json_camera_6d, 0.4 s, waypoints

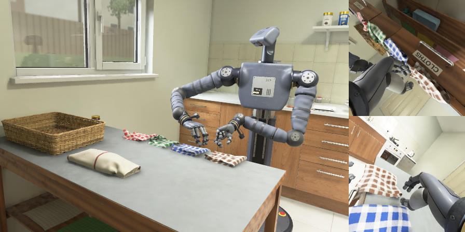R 137 136 1309, 24 94 -24, 50 -33 -80, 24, tips 15 27 124, 24 66 125, 6 67 125, -10 40 66, -22 39 60. L 268 147 1413, -13 43 -89, 92 -29 -27, 24, tips 15 -27 124, 24 -66 126, 6 -66 125, -10 -40 66, -22 -39 60. Base. Camera 463, 4 -98 -21
{"right": {"position": [0.137, 0.136, 1.309], "rotation": [0.834, -0.076, 0.546, 0.496, -0.328, -0.804], "gripper": 0.024, "thumb": [0.015, 0.027, 0.124], "index": [0.024, 0.066, 0.125], "middle": [0.006, 0.067, 0.125], "ring": [-0.010, 0.040, 0.066], "little": [-0.022, 0.039, 0.060]}, "left": {"position": [0.268, 0.147, 1.413], "rotation": [0.379, 0.855, 0.353, 0.916, -0.292, -0.274], "gripper": 0.024, "thumb": [0.015, -0.027, 0.124], "index": [0.024, -0.066, 0.126], "middle": [0.006, -0.066, 0.125], "ring": [-0.010, -0.040, 0.066], "little": [-0.022, -0.039, 0.060]}, "base": [0.000, 0.000, 0.000]}

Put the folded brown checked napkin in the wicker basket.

{"right": {"position": [0.133, 0.131, 1.314], "rotation": [0.875, -0.071, 0.478, 0.438, -0.302, -0.847], "gripper": 0.040, "thumb": [0.015, 0.019, 0.124], "index": [0.024, 0.074, 0.125], "middle": [0.006, 0.075, 0.125], "ring": [-0.010, 0.040, 0.066], "little": [-0.021, 0.039, 0.059]}, "left": {"position": [0.271, 0.147, 1.412], "rotation": [0.313, 0.860, 0.403, 0.941, -0.222, -0.256], "gripper": 0.040, "thumb": [0.015, -0.019, 0.124], "index": [0.024, -0.074, 0.126], "middle": [0.006, -0.074, 0.125], "ring": [-0.010, -0.040, 0.066], "little": [-0.021, -0.039, 0.059]}, "base": [0.000, 0.000, 0.000]}
